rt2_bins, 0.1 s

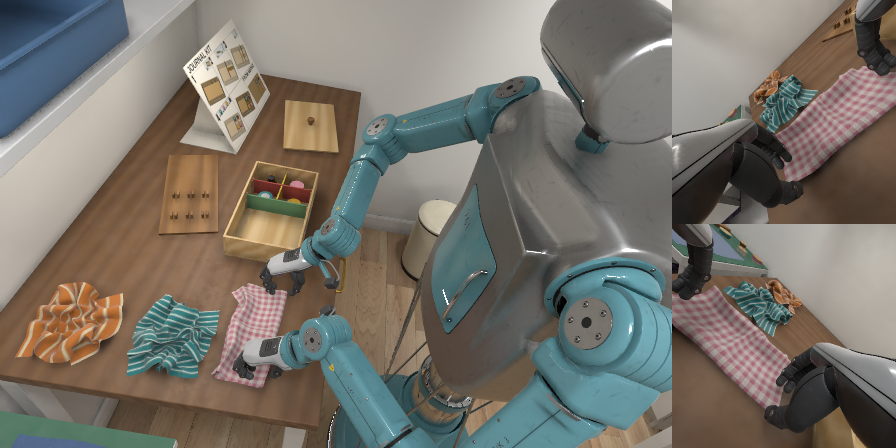R 437 -91 34, 0 0 -100, 100 -2 0, 30, tips 15 24 124, 21 69 125, 4 69 125. L 441 112 34, 1 0 -100, -100 2 -1, 29, tips 15 -25 124, 21 -69 125, 4 -69 125. Base. Camera 377 501 853, -4 -72 -70, -99 -8 14

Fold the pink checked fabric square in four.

0 128 128 128 128 128 128 175 128 128 128 128 128 128 128 128 128 128 128 128 128 128 128 176 128 128 128 128 128 128 128 128 128 128 128 128
